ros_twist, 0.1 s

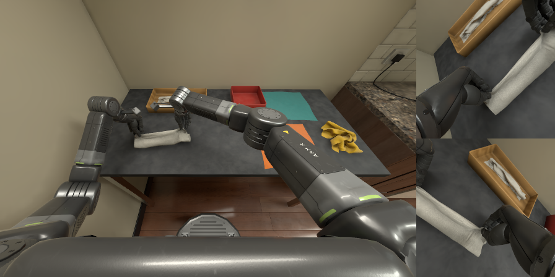R 538 139 62, -25 0 -97, 94 23 -24, 0, tips 16 47 121, 17 59 126, 4 53 124, -12 50 121, -28 52 109. L 506 343 56, -25 0 -97, -96 10 25, 0, tips 15 -41 125, 22 -52 126, 2 -47 125, -13 -47 121, -27 -48 109. Base. Head 0 53. Camera 69 3 594, 60 0 -80, 0 -100 0

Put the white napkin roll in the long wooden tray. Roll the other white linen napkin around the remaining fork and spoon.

right_twist: {linear: {x: 0.030, y: 0.004, z: -0.052}, angular: {x: 0.01, y: 0.09, z: 0.03}}
right_gripper: {position: 0.000}
right_thumb: {thumb_x: 0.000, thumb_y: 0.000, thumb_z: 0.000}
right_index: {index_x: 0.000, index_y: 0.000, index_z: 0.000}
right_middle: {middle_x: 0.000, middle_y: 0.000, middle_z: 0.000}
right_ring: {ring_x: 0.000, ring_y: 0.000, ring_z: 0.000}
right_little: {little_x: 0.000, little_y: 0.000, little_z: 0.000}
left_twist: {linear: {x: 0.025, y: 0.004, z: -0.046}, angular: {x: 0.03, y: 0.09, z: 0.02}}
left_gripper: {position: 0.000}
left_thumb: {thumb_x: 0.000, thumb_y: 0.000, thumb_z: 0.000}
left_index: {index_x: 0.000, index_y: 0.000, index_z: 0.000}
left_middle: {middle_x: 0.000, middle_y: 0.000, middle_z: 0.000}
left_ring: {ring_x: 0.000, ring_y: 0.000, ring_z: 0.000}
left_little: {little_x: 0.000, little_y: 0.000, little_z: 0.000}
cmd_vel: {linear: {x: 0.000, y: 0.000}, angular: {z: 0.00}}
head: {pan: 0.00, tilt: 0.00}
